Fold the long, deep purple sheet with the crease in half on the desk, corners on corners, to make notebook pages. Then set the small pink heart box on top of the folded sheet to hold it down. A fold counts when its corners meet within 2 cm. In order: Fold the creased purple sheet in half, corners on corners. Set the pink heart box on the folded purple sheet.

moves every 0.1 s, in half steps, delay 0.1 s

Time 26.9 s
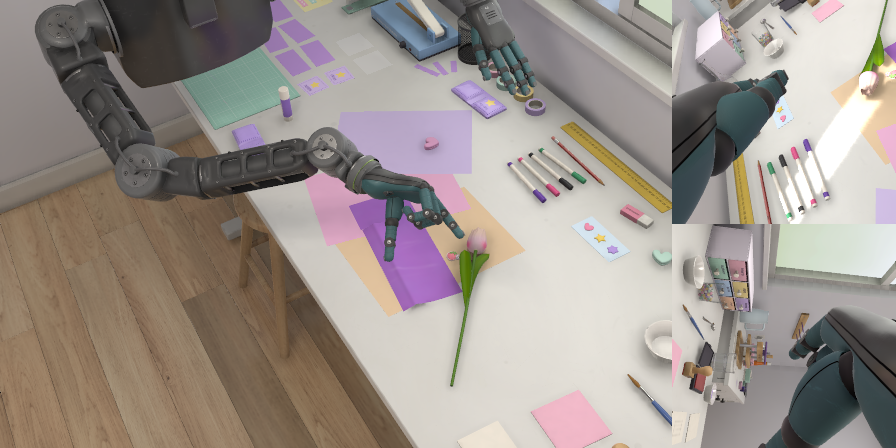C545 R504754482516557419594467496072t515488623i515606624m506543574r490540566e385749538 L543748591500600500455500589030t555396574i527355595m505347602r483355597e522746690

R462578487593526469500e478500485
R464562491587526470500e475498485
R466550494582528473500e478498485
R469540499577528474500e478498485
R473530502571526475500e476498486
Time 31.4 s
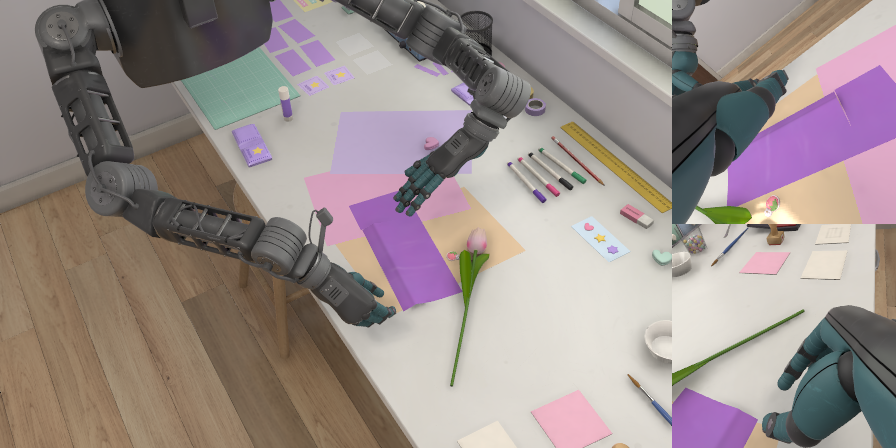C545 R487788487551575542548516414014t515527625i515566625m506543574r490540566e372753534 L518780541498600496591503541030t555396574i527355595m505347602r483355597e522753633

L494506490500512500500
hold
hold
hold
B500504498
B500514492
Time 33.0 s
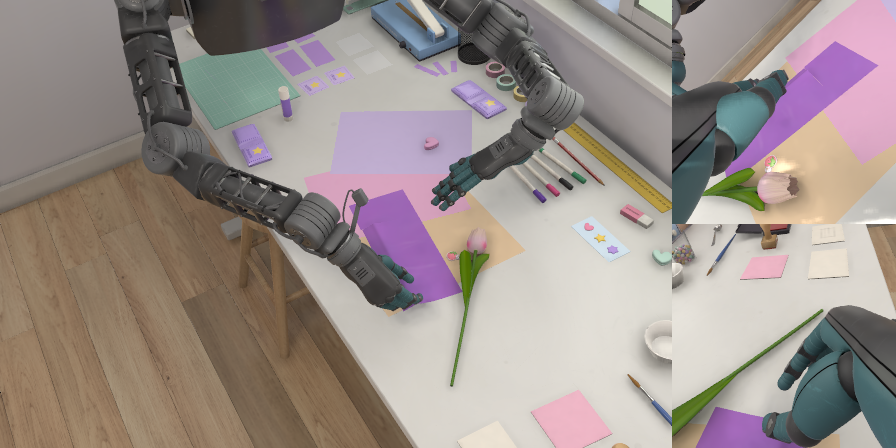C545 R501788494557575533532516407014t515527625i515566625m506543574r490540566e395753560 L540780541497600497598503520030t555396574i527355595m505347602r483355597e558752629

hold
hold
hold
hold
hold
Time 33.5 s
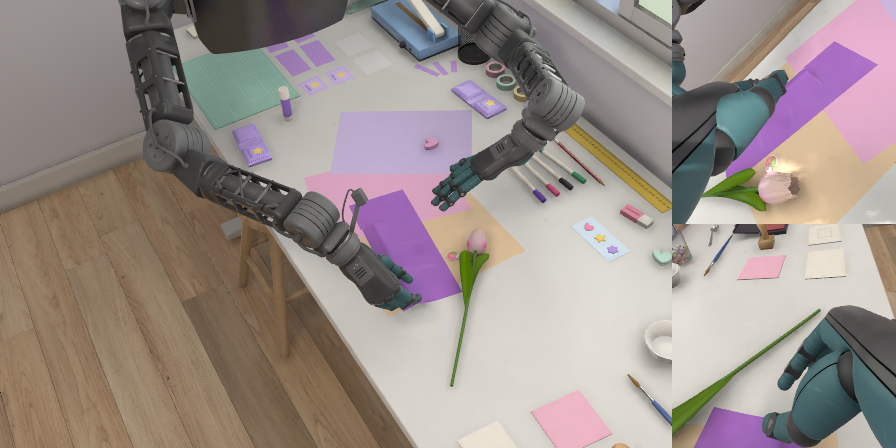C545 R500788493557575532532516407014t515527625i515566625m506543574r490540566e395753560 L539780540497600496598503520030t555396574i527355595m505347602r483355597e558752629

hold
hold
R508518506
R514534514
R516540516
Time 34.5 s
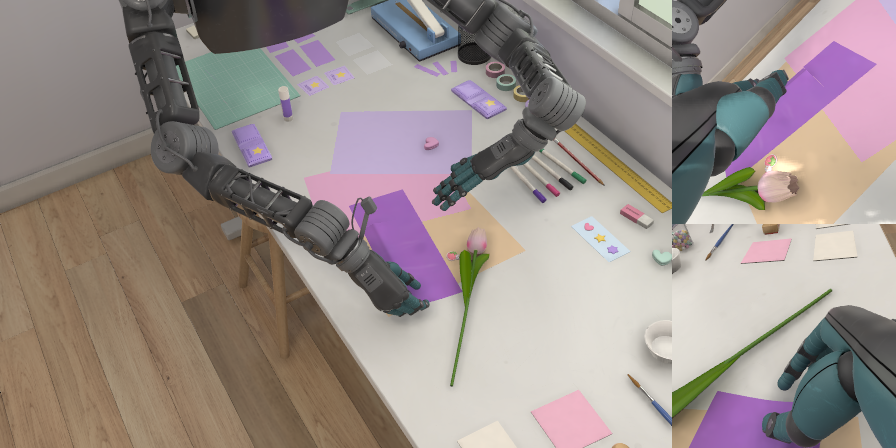C545 R503797496557575532532516407014t515527625i515566625m506543574r490540566e398756562 L539780541497600496598503520030t555396574i527355595m505347602r483355597e558752629

R500510500
R500504500
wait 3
R500504500
R502508499
Ri499502501
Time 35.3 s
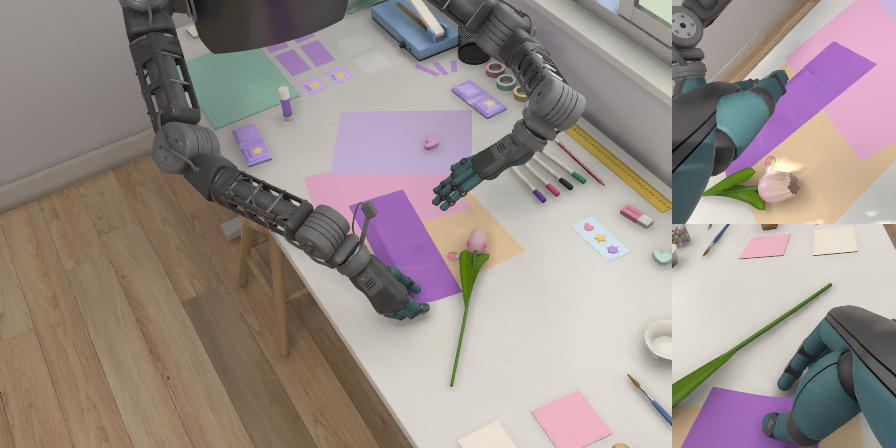C545 R503799496557575532532515407013t515527625i516565625m506543574r490540566e398756563 L539780541497600496598503520030t555396574i527355595m505347602r483355597e558752629

hold
hold
Ri498505501
R501506504498502501500i498506501
R500506503494502500500
R500504503486500496500i499507501
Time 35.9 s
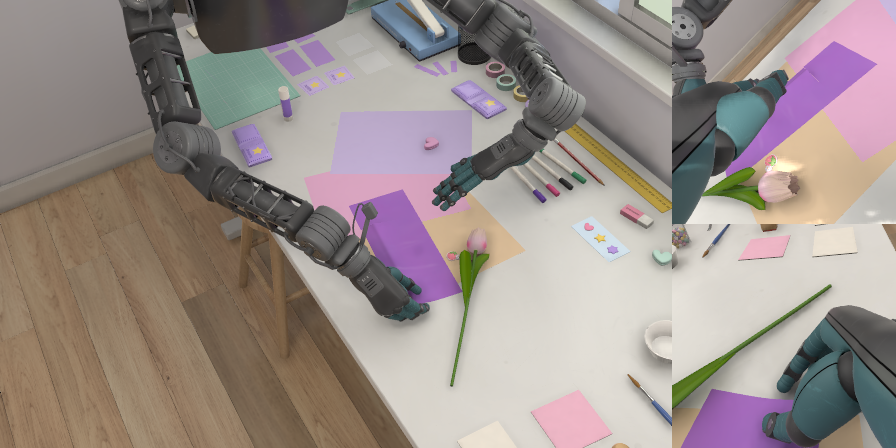C545 R503799496558576531531514406012t515527625i515564625m506543574r490540566e397757563 L539780540497600496598503520030t555396574i527355595m505347602r483355597e558752629

R498502501478500492500
R497498503472500492500i499507501
R494496502474500491500
R493494501478502492500i500501500
R485496494488508495500i500497500
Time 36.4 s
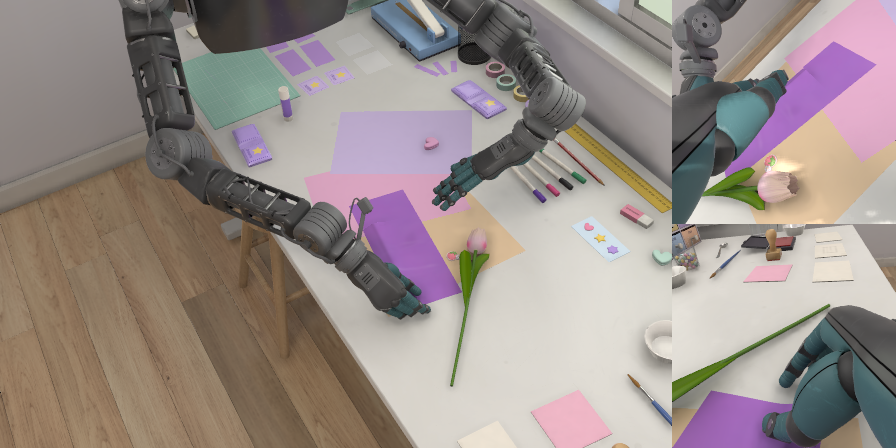C545 R503799496563577515532493405016t515526625i514571626m506543574r490540566e391763566 L539780541497600496598503520030t555396574i527355595m505347602r483355597e558753629

R477498491496514498500i500496499
R470500489500518500500
R470502492500518500500e479514510
R472500492500516500500i500499500
R476500494500512500500
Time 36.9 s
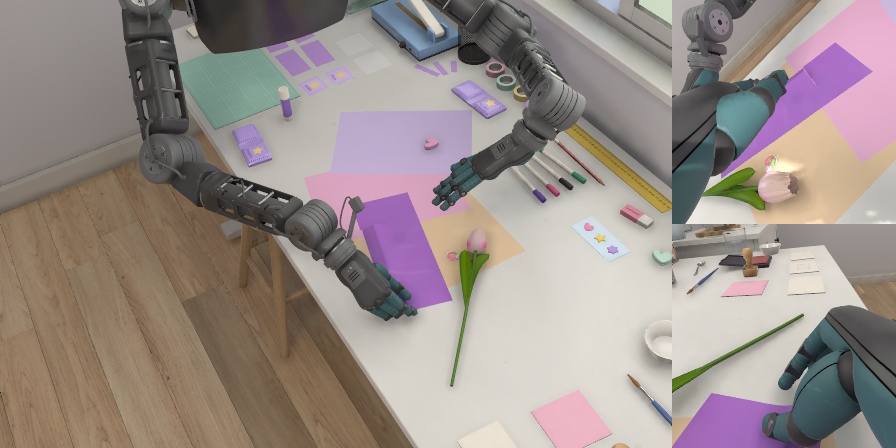C545 R496798493565576504519489402014t515527625i515567625m506543574r490540566e386767569 L539780541497600496598503520030t555396574i527355595m505347602r483355597e558752629

R486498496500508500500
hold
hold
hold
R485500494500508500500t500499500i500501500
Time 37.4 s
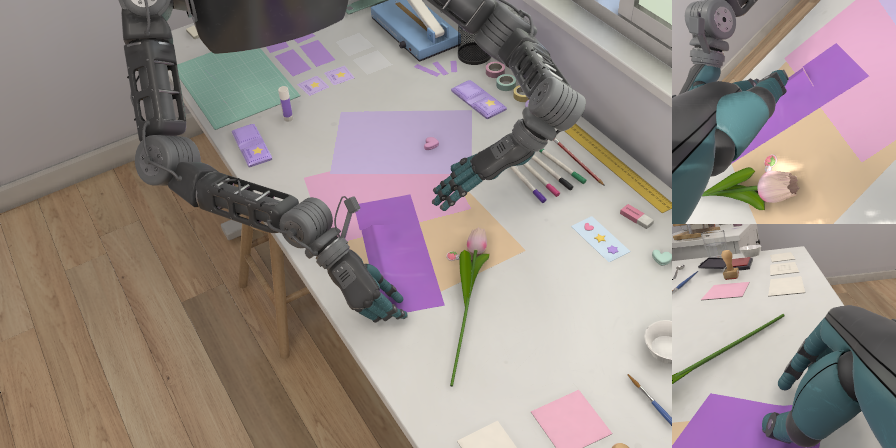C545 R494798492565576501514490402014t515527625i515567625m506543574r490540566e385768569 L539780541497600496598503520030t555396574i527355595m505347602r483355597e558752629

R467500489500516500500
R454502486500522500500i500501500
R450502484500524500500
R450500484500526500500
R450500484500526500500
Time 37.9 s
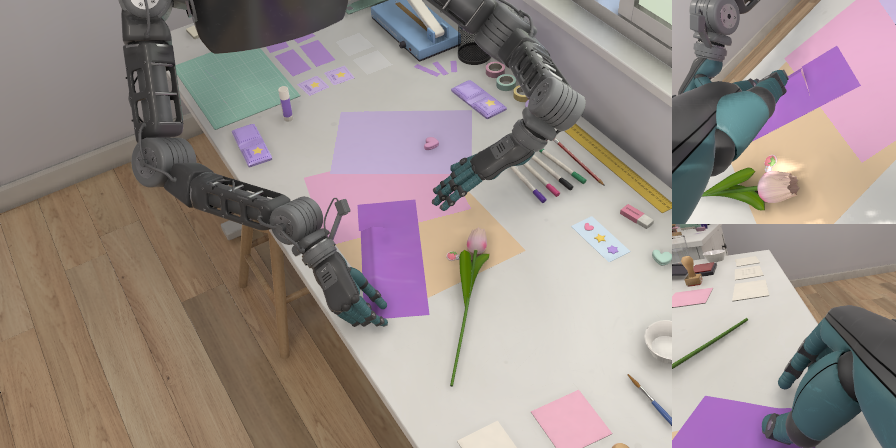C545 R483798488564576489496490401015t515526625i515568625m506543574r490540566e381773574 L539780541497600496598503520030t555396574i527355595m505347602r483355597e558752629

R452500486500524500500
R452500486500524500500e482510513
R449500486500524500500
R452500486500522500500 L496502498
R456502488500520500500 L478512495500502503500
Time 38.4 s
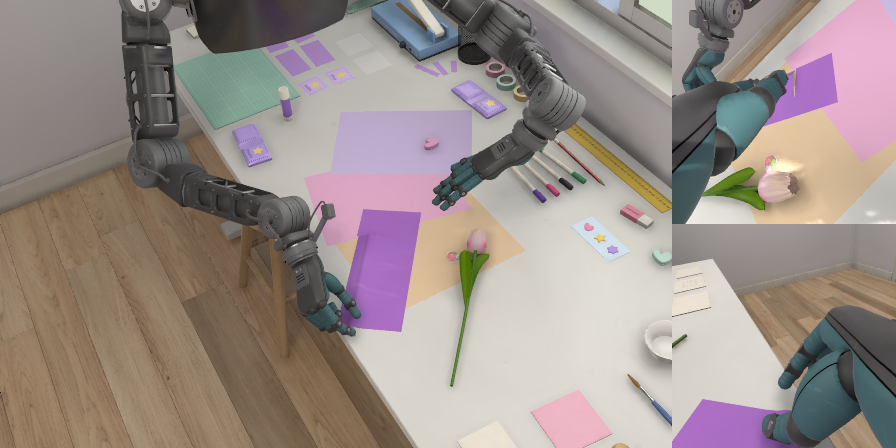C545 R470798484560576476475490404015t515526625i515568625m506543574r490540566e377776577 L539780540497600496598503520030t555396574i527355595m505347602r483355597e558752629

R464498488500516500500 L457524492501502504500
R476494494502510499500 L439532489501504507500
R487488497506504498500 L429536487501504507500
R494488500513500494500 L426540486501504507500
R494494500522500492500 L427540485501504507500
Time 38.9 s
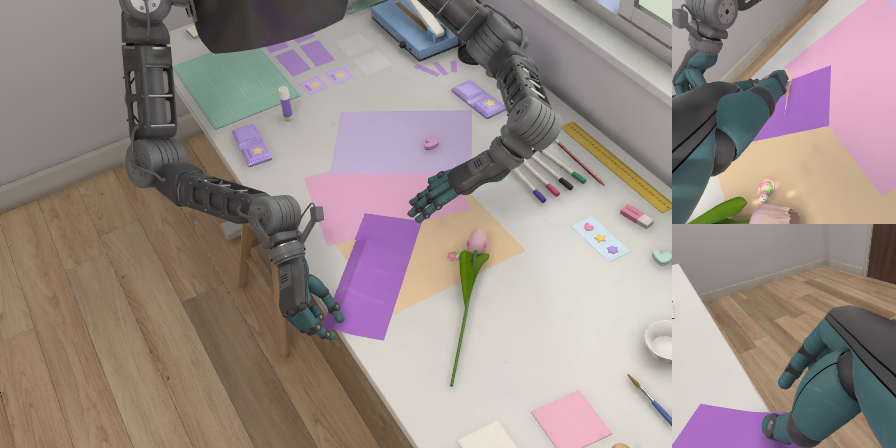C545 R464796483560576475467495406015t515526625i515568625m506543574r490540566e376776578 L523788538492600497598509517030t555396574i527355595m505347602r483355597e552758626

R491500502529500488500 L427540485499506508500
R488502502535500486500 L427538485499506508500
R487504503537500485500 L433538488501504507500
R488502502537500485500 L444540489500502506500
R488504502537500485500 L466542494500502503500
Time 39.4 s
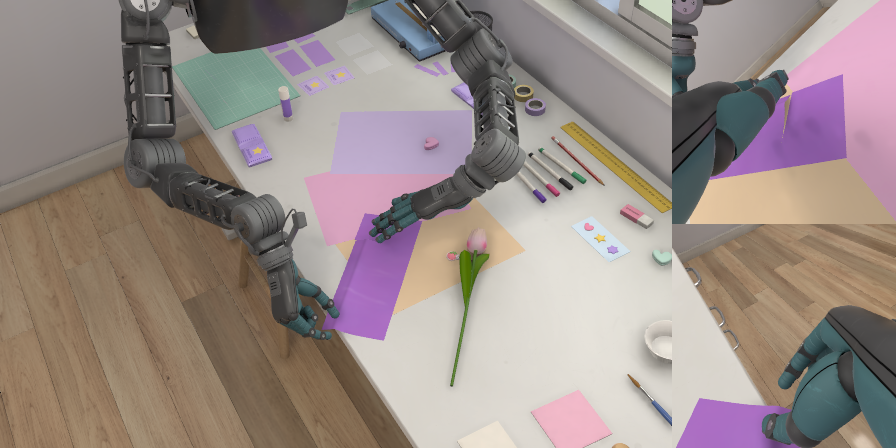C545 R462797484569572497468527409015t515526625i515568625m506543574r490540566e376774575 L506798534485599498598515513030t555396574i527355595m505347602r483355597e544763622

R490504503537500485500 L485544497
R493508504538500486500 L497536500
R497512503537500488500 L500526500
R498514501537500488500e513482481 L502520499
R498516501534500487500 L500518500
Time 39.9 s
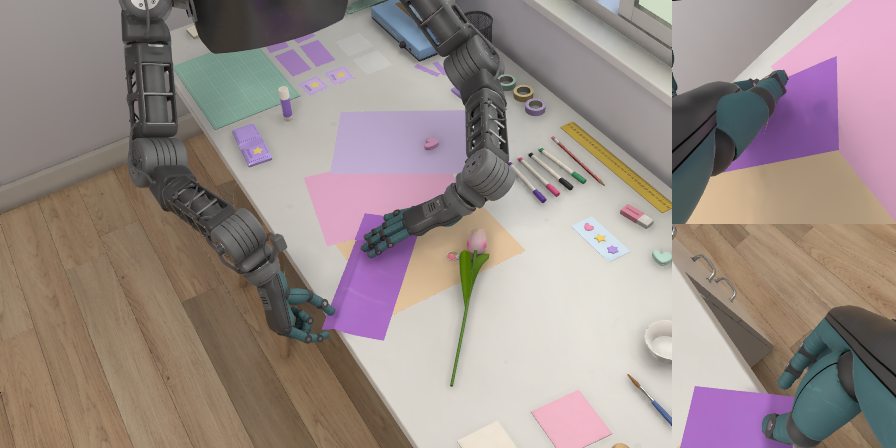C545 R461799486577560519473559423015t515526625i515568625m506543574r490540566e379770571 L504807534485599498598515512030t555396574i527355595m505347602r483355597e541766622

R498512501526500491500 L500516500
R500510503519500495500 L500516500
R503504503510500497500
R500502500 Lm499502503
Lm499503504
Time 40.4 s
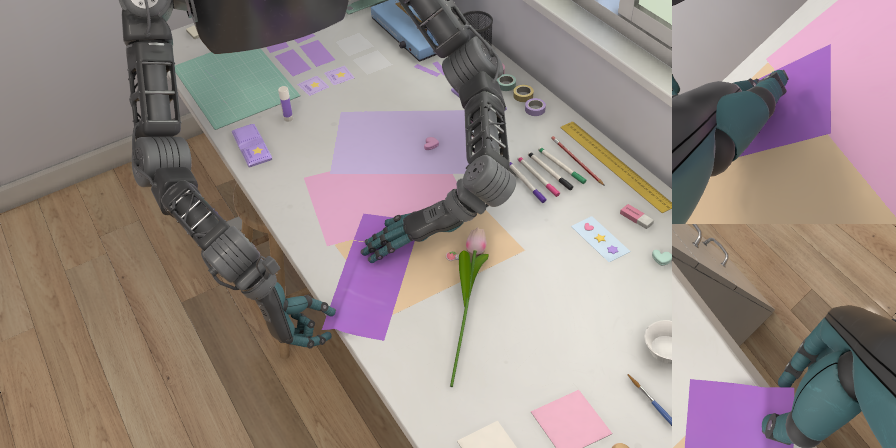C545 R461800487581552528477571433015t515526625i515568625m506543574r490540566e382768569 L504809534484599498598516512032t555396574i527355595m505344599r483354597e540766622

Lm499504505
Lr500501501
Lm499505506
R500500500t500506500i500495500
R503500500 L501498502m499505506
R506500500t500506500i500495500 L501496502m499506507
R506498500t500505500i500494500
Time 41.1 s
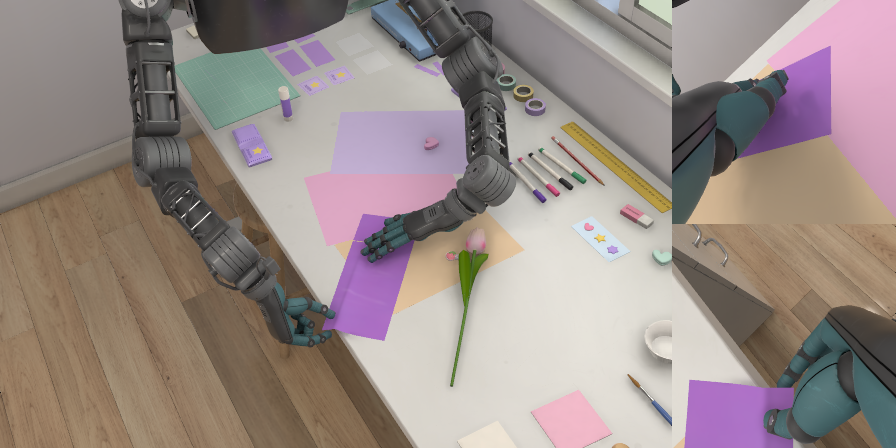C545 R461800486580553528477571433007t515531625i515563626m506543574r490540566e382768569 L504809534484599498598516512031t555396574i527355595m504346601r483355598e540766623

R506498500t500505500
R503496500t500505500i501494500
R500496500t500505500i501494500
R500494500t500505500i501494500
R500494500t500505500i501494500
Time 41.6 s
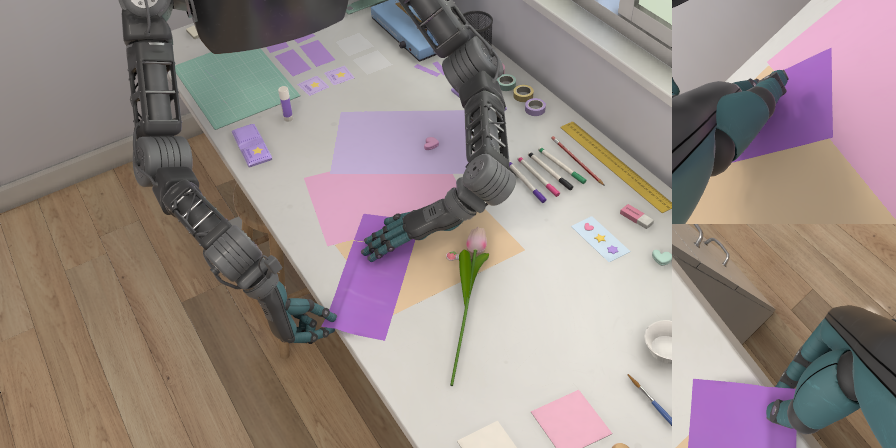C545 R462799486580553528477571433000t515539625i516555626m506543574r490540566e382767568 L504809534484599498598516512031t555396574i527355595m504346602r483355598e540766622

R500494500t500506500i501494499 Lm500505505
R500484503500496500500t500507499i501493498
R502466506498490501500t500507499i500497499
R506444513490488503500t500507497i501492497m500500499r500500499 Lm501504504
R508428522481494505500m500500497r500500497
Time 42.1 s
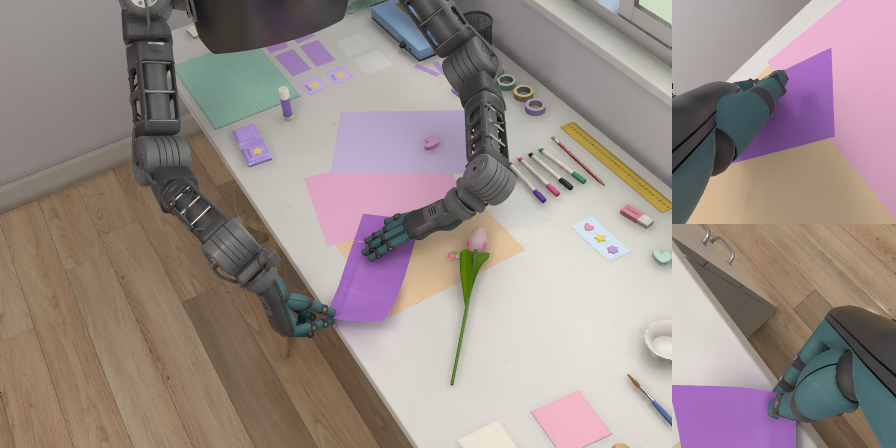C545 R463792488578554530480568430000t515541625i516555626m506543574r490540566e382766567 L504808534484599498598516512030t555396574i527355595m504347602r483355598e540766622

R509428532475498508500 L501502502
R511436538468500509500m500500497r500500497
R511444541466500510500i501492498m500500497r500501498
R512448545464500510500r500501498
R513454547464500510500 Lm500503504
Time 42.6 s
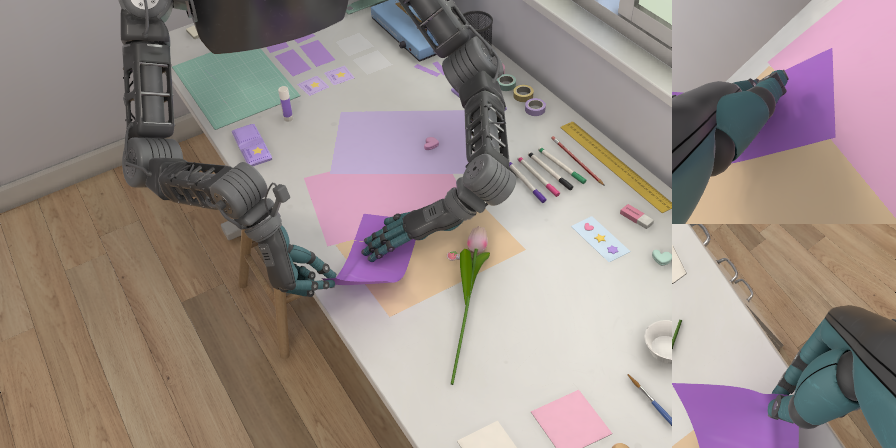C545 R465776496573567513475544414000t515540625i516553626m506543569r490541561e376770571 L504808534484599498598516512030t555396574i527355595m504347602r483355598e540766622

R516462547464500510500m500500499
R514468548465498511500e479508512
R514472551465498511500e481508511 Lm500503503
R514476551464500510500e483510514
R517482554464500510500e487512516
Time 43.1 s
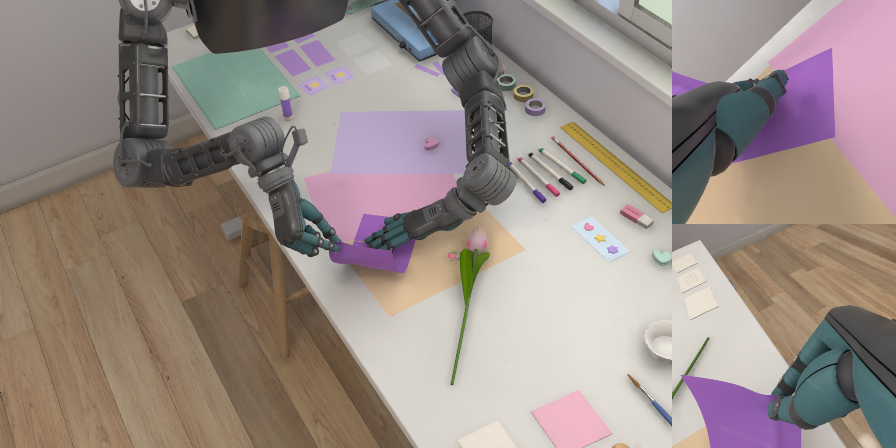C545 R468768508566574490473512404000t515539625i516552626m506543568r490541561e371773574 L504808534484599498598516512030t555396574i527355595m504347602r483355598e540766622

R517486554464500510500e489512515
R515494555464500510500
R516498557464500510500
R516502557465500511500
R518508558465500511500
